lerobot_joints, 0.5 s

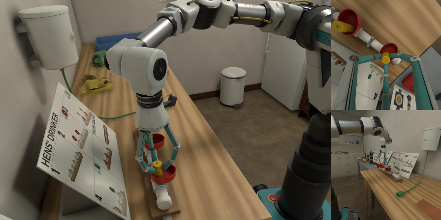R joints 110 -5 -113 55 -64 79 128, 600 170 112, 0 0 -100, -30 95 0, 22, tips 0 -17 198, 15 9 199, -15 9 199. Torso joints 272. Base. Camera 573 650 587, -1 -85 -53, -100 5 -6
{"j1.pos": 110.1, "j2.pos": -5.2, "j3.pos": -113.4, "j4.pos": 55.2, "j5.pos": -64.2, "j6.pos": 78.7, "j7.pos": 127.5, "grip.pos": 13, "thumb_x.pos": 0.0, "thumb_y.pos": -17.5, "thumb_z.pos": 198.5, "index_x.pos": 15.4, "index_y.pos": 8.7, "index_z.pos": 199.1, "middle_x.pos": -14.5, "middle_y.pos": 8.7, "middle_z.pos": 198.8, "t1.pos": 272.4, "forward.pos": 0.0, "left.pos": 0.0, "turn_left.pos": 0.0}

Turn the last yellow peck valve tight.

{"j1.pos": 109.4, "j2.pos": -4.9, "j3.pos": -112.0, "j4.pos": 55.1, "j5.pos": -65.6, "j6.pos": 79.3, "j7.pos": 118.4, "grip.pos": 17, "thumb_x.pos": 0.0, "thumb_y.pos": -20.2, "thumb_z.pos": 198.8, "index_x.pos": 19.4, "index_y.pos": 10.9, "index_z.pos": 199.4, "middle_x.pos": -18.7, "middle_y.pos": 11.3, "middle_z.pos": 199.0, "t1.pos": 272.4, "forward.pos": 0.0, "left.pos": -0.1, "turn_left.pos": 0.0}
